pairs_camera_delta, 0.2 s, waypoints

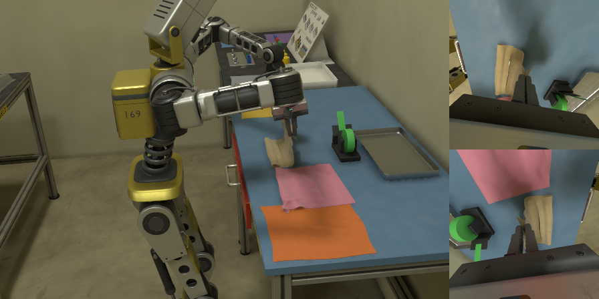R 223 -59 1706, 18 77 62, -98 21 2, 7. L 213 -138 1858, 21 94 28, 98 -21 -2, 2. Base. Camera 1713, -6 -90 -44

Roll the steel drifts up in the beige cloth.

R: position x=+5 y=+0 z=+1 grip=+1 | L: position x=+5 y=-1 z=+1 grip=-1 | base forward=-3 left=+0 turn_left=+0.0
